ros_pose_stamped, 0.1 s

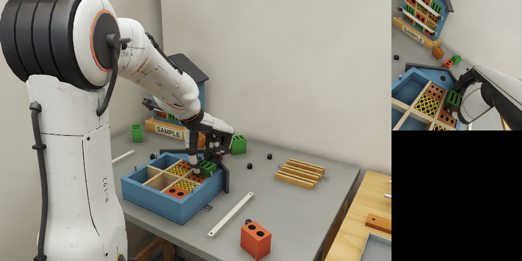R 530 259 911, 1 2 -100, 99 14 1, 35, tips 22 36 177, 34 92 178, 8 93 177, -14 61 80, -31 59 72. Base. Camera -73 -354 1384, 63 67 -39, 73 -69 -2
pose: {position: {x: 0.5297, y: 0.2589, z: 0.9105}, orientation: {x: -0.655, y: -0.755, z: -0.009, w: 0.002}}
gripper: {position: 0.0349}
thumb: {thumb_x: 0.0217, thumb_y: 0.0362, thumb_z: 0.1766}
index: {index_x: 0.0335, index_y: 0.0916, index_z: 0.1781}
middle: {middle_x: 0.0084, middle_y: 0.0933, middle_z: 0.1774}
ring: {ring_x: -0.0142, ring_y: 0.0615, ring_z: 0.0796}
little: {little_x: -0.0312, little_y: 0.0593, little_z: 0.0722}
base: {forward: 0.0000, left: 0.0000, turn_left: 0.000}

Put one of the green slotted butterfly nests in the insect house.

pose: {position: {x: 0.5295, y: 0.2589, z: 0.9098}, orientation: {x: -0.655, y: -0.755, z: -0.008, w: 0.002}}
gripper: {position: 0.0200}
thumb: {thumb_x: 0.0226, thumb_y: 0.0472, thumb_z: 0.1745}
index: {index_x: 0.0326, index_y: 0.0857, index_z: 0.1771}
middle: {middle_x: 0.0084, middle_y: 0.0893, middle_z: 0.1764}
ring: {ring_x: -0.0144, ring_y: 0.0618, ring_z: 0.0795}
little: {little_x: -0.0303, little_y: 0.0585, little_z: 0.0729}
base: {forward: -0.0002, left: -0.0001, turn_left: 0.000}
